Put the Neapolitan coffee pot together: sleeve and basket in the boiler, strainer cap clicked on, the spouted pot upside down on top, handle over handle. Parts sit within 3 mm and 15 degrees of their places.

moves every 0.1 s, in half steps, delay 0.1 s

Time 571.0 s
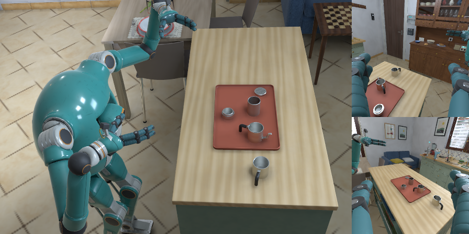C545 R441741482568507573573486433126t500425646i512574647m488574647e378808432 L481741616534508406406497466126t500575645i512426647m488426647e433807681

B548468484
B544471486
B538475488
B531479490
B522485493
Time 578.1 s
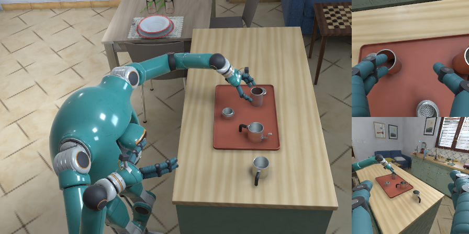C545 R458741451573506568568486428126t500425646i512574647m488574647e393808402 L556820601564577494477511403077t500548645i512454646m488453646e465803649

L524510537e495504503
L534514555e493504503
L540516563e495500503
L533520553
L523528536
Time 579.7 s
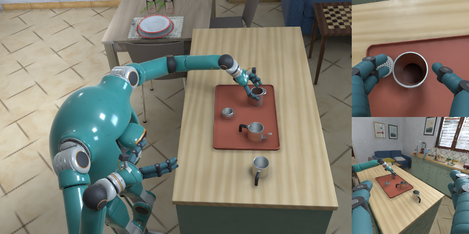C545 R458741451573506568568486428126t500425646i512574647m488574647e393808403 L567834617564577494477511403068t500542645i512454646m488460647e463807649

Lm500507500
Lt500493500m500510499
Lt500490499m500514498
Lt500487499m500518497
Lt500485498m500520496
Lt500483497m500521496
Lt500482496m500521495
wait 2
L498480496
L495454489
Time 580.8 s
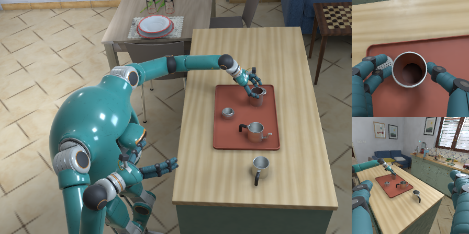C545 R458741451573506568568486428126t500425646i512574647m488574647e393808403 L567834617564577494477511403059t500535646i512454646m488464647e463807649

L493426481e517474499
L490414474e522468496
L483420455498504501500e525470493
L476436434498508501500e525478488
L470464417500510500500e525494482
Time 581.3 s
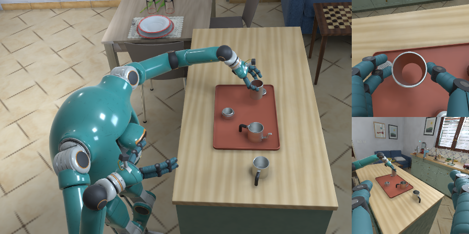C545 R458741451573506568568486428126t500425646i512574647m488574647e393808402 L564815610564576493476511403058t500534646i512454646m488464647e467800648

L465486406500512500500e522504477
L465498400500514500500e524510471
L465498400500514500500e527510468
L465502400499514503500e529512462
L465496400500516500500e531510457
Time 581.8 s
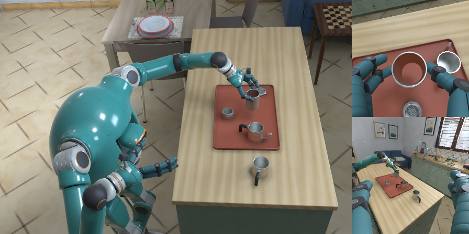C545 R459741451573507568568486428126t500425646i512574647m488574647e393808402 L554811582563577485464511407058t500534646i512454646m488464647e476802640

L465496400500516500500e532510454
L463502400498514501500e532512450
L463498400498514501500e532510446
L465498400500514500500e533508438
L465498400500514500500e532506435
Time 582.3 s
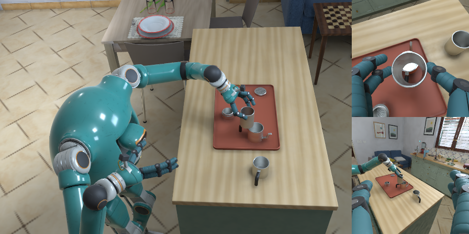C545 R458741451573506568568486428126t500425646i512574647m488574647e393808402 L545810557560576477453511412058t500534646i512454646m488464647e483804628

L464498402500514500500e528506432
L466498408500514500500
L469500413498514501500
L475500432498510501500
L483498455500506500500
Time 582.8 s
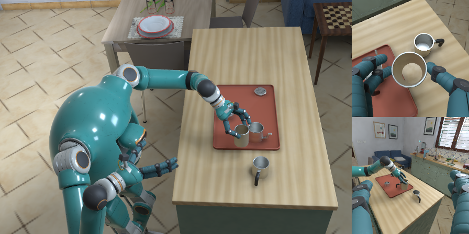C545 R458741451573506568568486428126t500425646i512574647m488574647e393808402 L535810531557576470442511419058t500534646i512454646m488464647e490805611

L491498476500504500500
hold
hold
hold
hold
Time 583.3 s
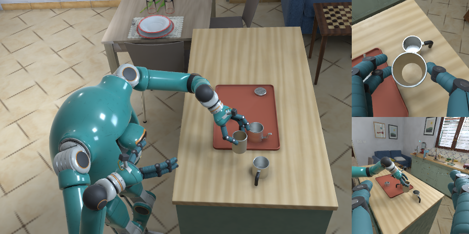C545 R458741451573506568568486428126t500425646i512574647m488574647e393808402 L533810524556576468440511421058t500534646i512454646m488464647e492804606

L516504488
L533506476
L548508467e509496463
L559508460502500499500e510494456
L559510457
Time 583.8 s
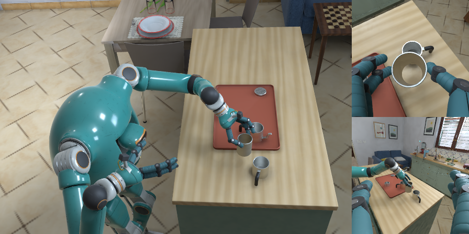C545 R458741451573506568568486428126t500425646i512574647m488574647e393808402 L540811520556577468440511421058t500534646i512454646m488464647e493804602

L558508458
L547510467
L532510479
L517512490
L506514495
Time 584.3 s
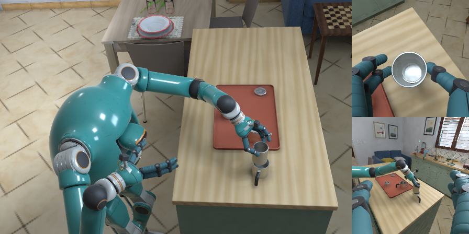C545 R458741451573506568568486428126t500425646i512574647m488574647e393808402 L553814510556577469440511421058t500534646i512454646m488464647e495801591

L502516499
L500518500
L500522500
L500526500
L500534500502500499500
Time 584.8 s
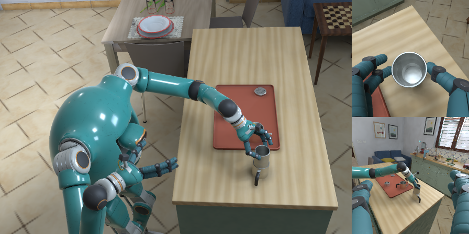C545 R458741451573506568568486428126t500425646i512574647m488574647e393808402 L554819510556577468440511421058t500534646i512454646m488464647e494803591

L500540500
L500544500e487528501
L500544500
L498540501
L501532502
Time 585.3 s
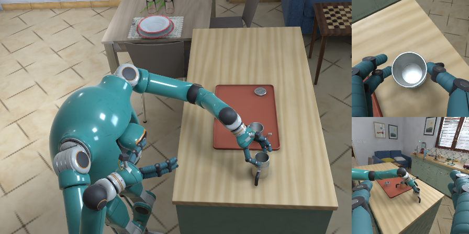C545 R458741451573506568568486428126t500425646i512574647m488574647e393808402 L554830510556577469440512421058t500534646i512454646m488464647e492809592

L500518500
hold
hold
Lt500510500m500491500
Lt500524499m500484500
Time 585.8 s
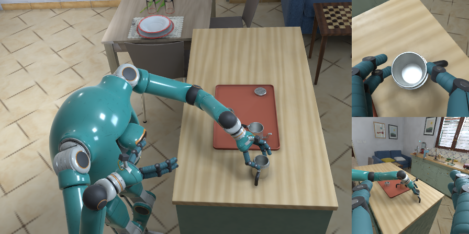C545 R458741451573506568568486428126t500425646i512574647m488574647e393808402 L554834510556577469440512421058t500534646i512454646m488463647e491811593

Lt500530498m500478499
Lt500522497m500486499
L500500500t500500499m500500499
Lt500489501m500508500
Lt500487502m500508500
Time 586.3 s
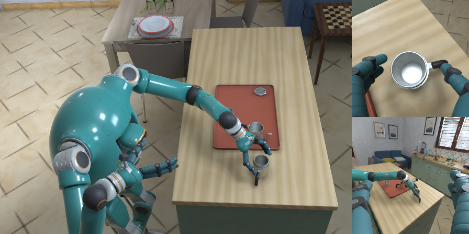C545 R458741451573506568568486428126t500425646i512574647m488574647e393808402 L554834510556577469440512421091t500558644i512454646m488447646e491811593

Lt500492501m500505500
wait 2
Lm500501500
hold
L500496500t500502500i500501500m500501500
L501478502t500499500i500499500m500500501
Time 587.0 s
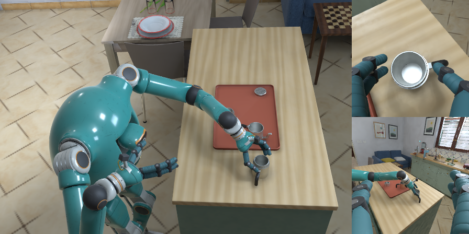C545 R458741451573506568568486428126t500425646i512574647m488574647e393808402 L554834510556577469440512421077t500548645i512454646m488454646e491811593

L498462510500498500500t500499500m500500501
L486464537501490502500t500499500m500499500
L476474566499484503500m500500499
L471486586499480503500
L468494592501478502500e482514561
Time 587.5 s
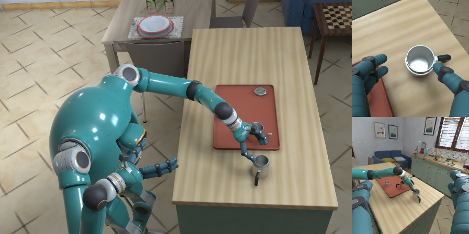C545 R458741451573506568568486428126t500425646i512574647m488574647e393808402 L551826520558577473447511416077t500547645i512453646m488454647e491808598

L468498594502478504500e478516561
L468498594502478504500
L467498595501476502500e479490574
L467498595501476502500e478478581
L467498595500476504500e474476576
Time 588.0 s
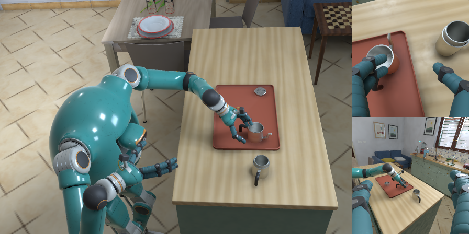C545 R458741451573506568568486428126t500425646i512574647m488574647e393808402 L542826546561578486465511407077t500547645i512453646m488454646e485810617

L467498595500478504500e471464580
L468498594502478504500e467464577
L468498594502478504500
L468496594501476502500
L468498594501476502500
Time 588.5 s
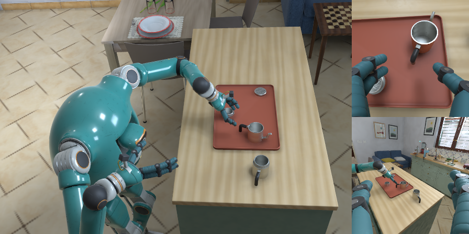C545 R458741451573506568568486428126t500425646i512574647m488574647e393808403 L532825572560580499486510402077t500547645i512453646m488454646e476802638

L470498589500480504500
L473498581500482504500
L478498563501484502500
L484498542503488501500
L493500523
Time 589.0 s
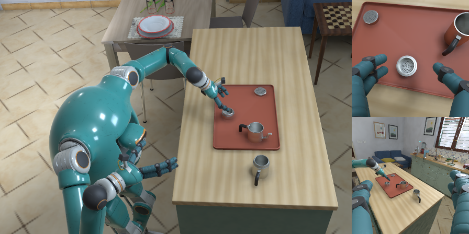C545 R458741451573506568568486428126t500425646i512574647m488574647e393808403 L525824594558581510503510401077t500547645i512453646m488454646e463795654

L499500507
L500500500500500500500
hold
L502504499
L507520501
L512540503e493526499
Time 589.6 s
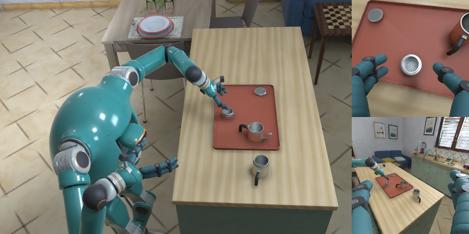C545 R458741451573506568568486428126t500425646i512574647m488574647e393808402 L525825595558581511504511401077t500547645i512453646m488454646e461794655

L516558506
L518564505
L515554504499500498500
L508544503
L504538500
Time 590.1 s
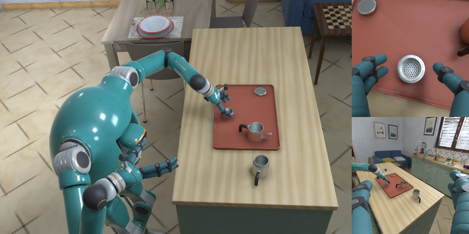C545 R458741451573506568568486428126t500425646i512574647m488574647e393808402 L529838596558581511504510401077t500547645i512453646m488454646e459801655

L504530500
L503518501
L500506500
hold
hold
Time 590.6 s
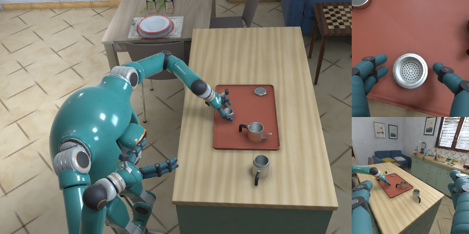C545 R458741451573506568568486428126t500425646i512574647m488574647e393808402 L530845596558581511504510401077t500547645i512453646m488454646e458804654

Lt500490500m500509500
Lt500486500m500515500
Lt500488500
hold
Lt500496500m500508500
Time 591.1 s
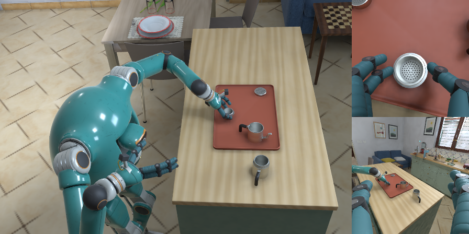C545 R458741451573506568568486428126t500425646i512574647m488574647e393808402 L529845596558581511504510401061t500537646i512453646m488464646e457804654

Lt500493499m500512500
Lt500490499m500515500
Lt500488498m500517499
Lt500486497m500519497
Lt500484496m500521495
hold
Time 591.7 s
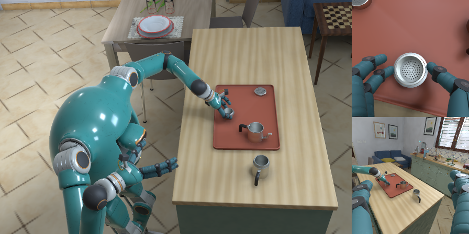C545 R458741451573506568568486428126t500425646i512574647m488574647e393808402 L529845596558581511504510401059t500536646i512453646m488465648e458804654

hold
L502478495
L502454486t500498500m500507497
L503430472500502500500
L503422459500506500500t500497500m500508497
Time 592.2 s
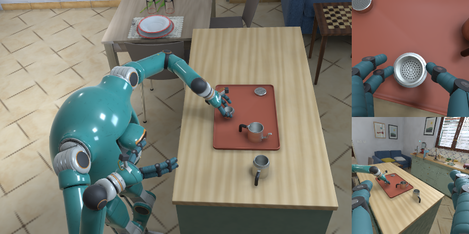C545 R458741451573506568568486428126t500425646i512574647m488574647e393808402 L530840595558581510504510401059t500535645i512453646m488465648e460802653

L508438430500512500500t500494500m500512496e556500454
L510466407500518500500t500491499m500515496e563518436
L511480396500522500500t500488498m500517496e564504433
L510484394500522500500e561490437
L510484394500522500500
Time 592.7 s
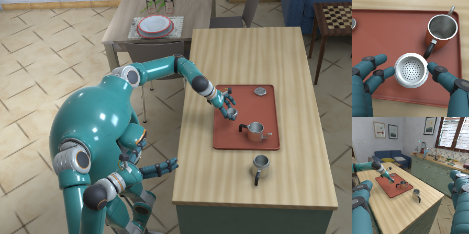C545 R459741451573507568568486428126t500425646i512574647m488574647e393808402 L532827575559581503491510401060t500537646i512453646m488467645e475802641

L509488395500524500500t500494499m500503502
L510488394500524500500t500492498m500505503
L510486394500524500500t500489497m500508503
L511486396498524501500t500488497m500513501
L511486396498522501500t500488498m500519498
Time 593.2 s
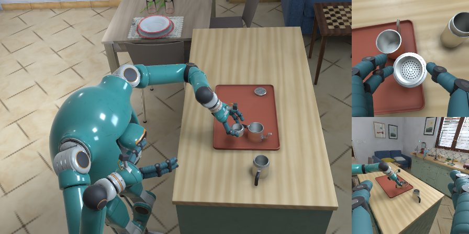C545 R458741451573506568568486428126t500425646i512574647m488574647e393808402 L535822543558581490468511406059t500534645i512453646m488463649e490801616

L509488401500522500500m500520496
L508488408499520498500e518496430
L506490427499516498500e512500444
L503492450500512500500t500500501
L503496477
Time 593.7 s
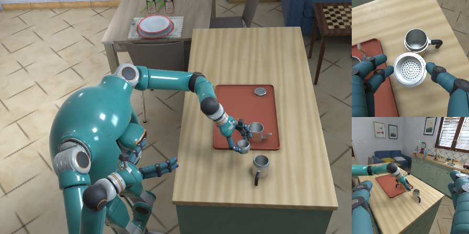C545 R458741451573506568568486428126t500425646i512574647m488574647e393808402 L537820519555581480452511413058t500534645i512453646m488464649e495799599

L501498493t500498500
Lt500492499
Lt500485497
L504500500t500480495
L520502495
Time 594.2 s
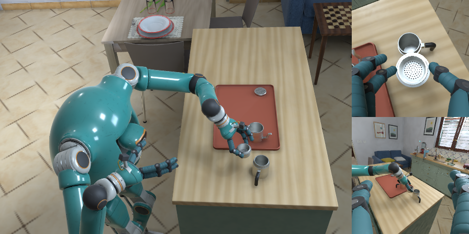C545 R458741451573506568568486428126t500425646i512574647m488574647e393808402 L537819517555581479451511414061t500539646i512453646m488469648e495799598

L538504487
L555506481
L565508479
L557508480
L544508486
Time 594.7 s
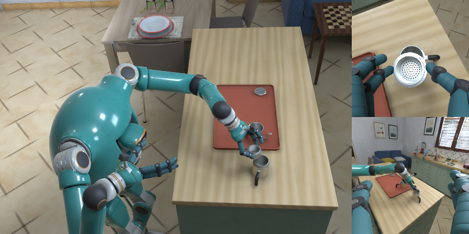C545 R458741451573506568568486428126t500425646i512574647m488574647e393808402 L549821513554581479451511414058t500534645i512453646m488464649e496797593

L525510493
L509514496
L502518499
L500520500
L500522500
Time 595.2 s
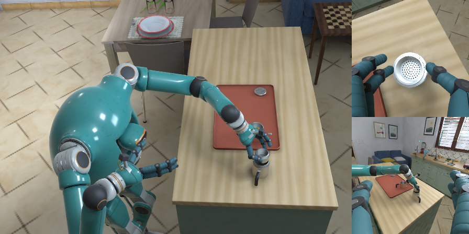C545 R458741451573506568568486428126t500425646i512574647m488574647e393808402 L555824511555581479451511414058t500534645i512453646m488464649e496797590

L500524500
L501530502
L500530500
L500524500
L501516502
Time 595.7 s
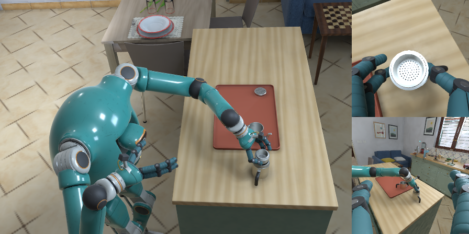C545 R458741451573506568568486428126t500425646i512574647m488574647e393808402 L555830511555581479451511414053t500530644i512453646m488467649e495799590

hold
Lt500505502
L499510503t500509503e497510497
L495498503t500511504
L485480505t500507503
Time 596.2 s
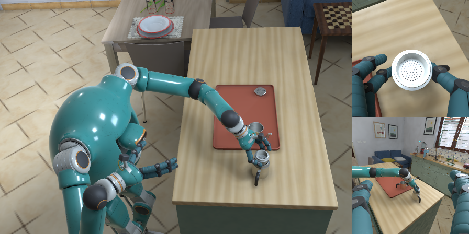C545 R458741451573507568568486428126t500425646i512574647m488574647e393808402 L555831511555581479451511414058t500538646i512453646m488473648e495800590

L468474512t500499501
L448480517t500489499
L435494526t500481496
L428504529t500481495
L433524527t500481494
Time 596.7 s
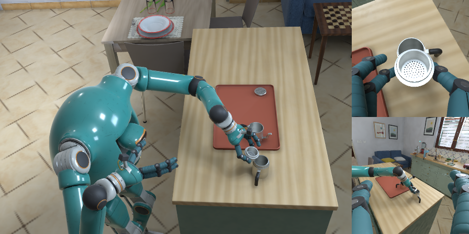C545 R458741451573506568568486428126t500425646i512574647m488574647e393808402 L543827516555581479451511414057t500537647i512453646m488474648e495801596

L444544522t500482493
L462558513e481540520
L479560507e482538513
L491560504e484532508
L498556501
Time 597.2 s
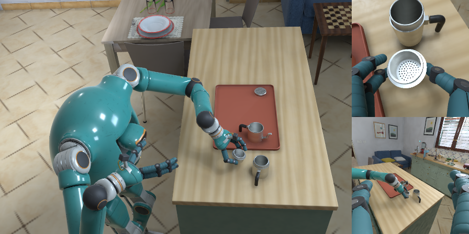C545 R458741451573506568568486428126t500425646i512574647m488574647e393808402 L531839520555581479451511414052t500528643i512453646m488466649e490809604

L498552501
L500540500
L500522500
hold
hold
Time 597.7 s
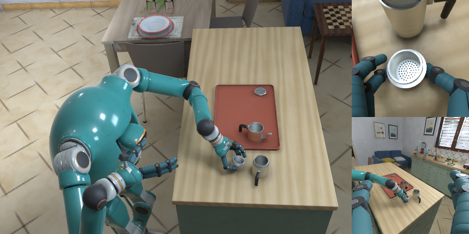C545 R458741451573506568568486428126t500425646i512574647m488574647e393808402 L531849520555581479451511414052t500528643i512453646m488466649e487815605

L500502500
L500504500499500494500
L498504501498500486500
L498504501498500481500
L498504501498500481500
L500504500
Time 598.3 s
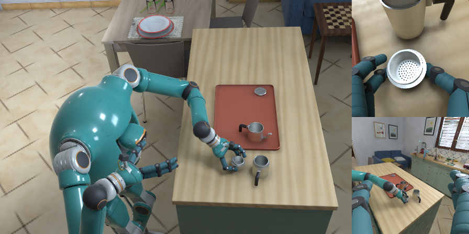C545 R458741451573506568568486428126t500425646i512574647m488574647e393808402 L531850520563575478452515414052t500528643i512453646m488466649e486816606

L500506500
hold
hold
Lt500511501m500490500
Lt500525501m500480499
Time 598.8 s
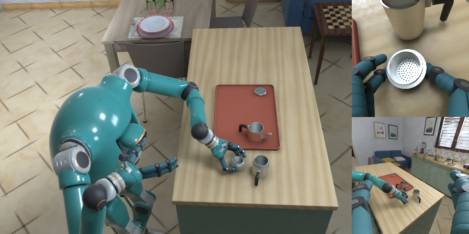C545 R458741451573506568568486428126t500425646i512574647m488574647e393808402 L531851520565572477452516413052t500528642i512453646m488465649e485817607

Lt500530500m500477499
Lt500532498m500485499
Lt500527496m500501500
Lt500513499m500509501
Lt500493502
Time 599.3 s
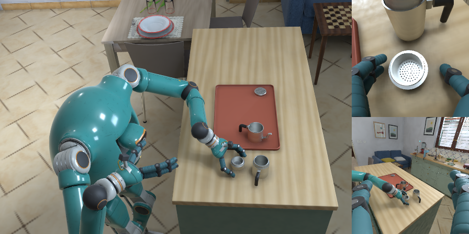C545 R458741451573506568568486428126t500425646i512574647m488574647e393808402 L531850520565572477453515413094t500561642i512453646m488447648e485817607

Lt500472502m500506500
Lt500469501m500503500
Lt500470499
Lt500472495
L501504502502500499500t500479494
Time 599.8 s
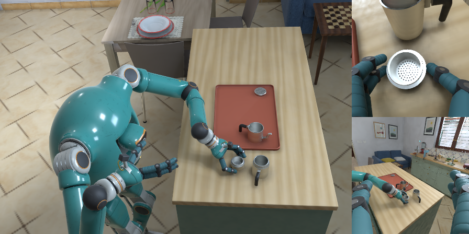C545 R458741451573506568568486428126t500425646i512574647m488574647e393808402 L531851520565573476452514413061t500532643i512453646m488455649e485817607

Lt500492496
Lt500516502
Lt500520503
L500498500t500503501i500501500m500501500
L500496500t500489498i500499500m500499500
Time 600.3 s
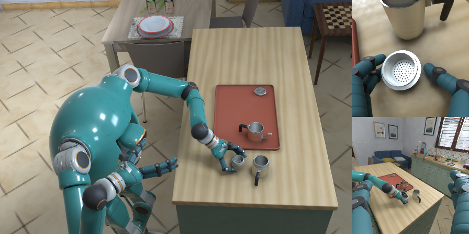C545 R458741451573506568568486428126t500425646i512574647m488574647e393808402 L531851520565572477452515413062t500533642i512452646m488455649e485818607

Lt500488498i500497500m500497500
Lt500508502i500493500m500490499
Lt500521504i500496500
Lt500522504i500499500m500494498
Li500504500m500499498
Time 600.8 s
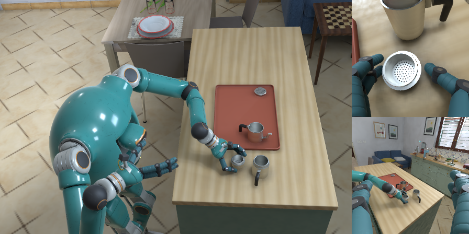C545 R458741451573506568568486428126t500425646i512574647m488574647e393808402 L531850520565572477452515413072t500536643i512447647m488447648e485817607

Lt500509502i500506500m500503499
L500502500t500508501m500505499
L500496504500500504500t500508501m500506499
L502488510500500509500m500505500
L503482512500498509500t500503500m500503500
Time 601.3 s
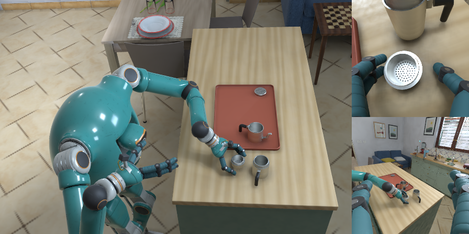C545 R458741451573506568568486428126t500425646i512574647m488574647e393808402 L531849521563574477452514413080t500549645i512453647m488451646e485817608

L503482512500498509500t500498500
L502490508t500497500
hold
hold
L500498500
hold
